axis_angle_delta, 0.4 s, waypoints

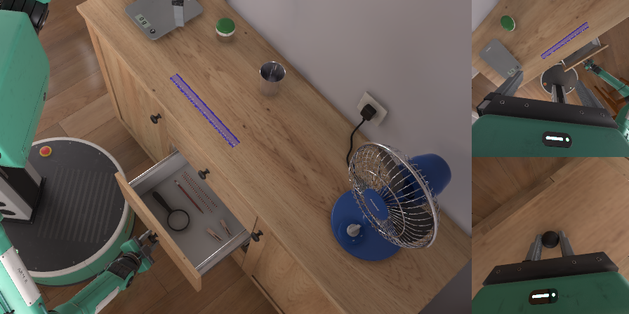R 421 -145 84, 31 77 -56, -62 61 50, 34. L 507 232 838, 0 0 -100, 0 -100 0, 110. Camera 654 -589 1714, 2 44 -90, 99 9 6

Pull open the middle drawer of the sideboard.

right position: -4.9 -5.3 0.0; rotation: -0.18 0.63 0.75 0.5; gripper: 0.0
left position: 0.0 0.0 0.0; rotation: 0.65 -0.76 0.07 0.1
